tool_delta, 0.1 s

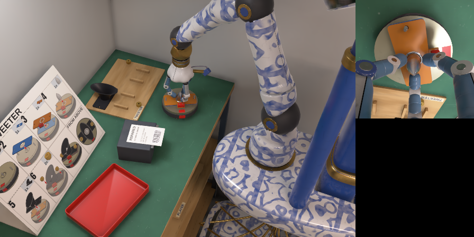R 23 1059 1085, 0 100 -1, -57 -1 -82, 26, tips 0 -21 147, 18 10 147, -18 10 146. Base. Camera 1946, 1 74 67, 100 -1 0

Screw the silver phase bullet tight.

R501499500500500439500t500499500i500500500m500500500 B500500500
